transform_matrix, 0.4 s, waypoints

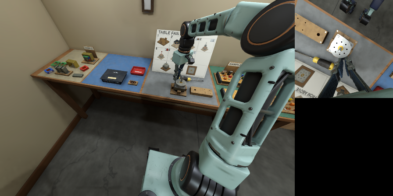R 561 79 80, 0 0 -100, -71 70 0, 8. Base. Camera -6 152 522, 61 14 -78, 22 -98 0
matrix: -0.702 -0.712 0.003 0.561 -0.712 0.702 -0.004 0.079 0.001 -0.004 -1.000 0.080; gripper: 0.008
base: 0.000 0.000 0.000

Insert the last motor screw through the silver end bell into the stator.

matrix: -0.702 -0.712 0.003 0.561 -0.712 0.702 -0.004 0.079 0.001 -0.005 -1.000 0.077; gripper: 0.000
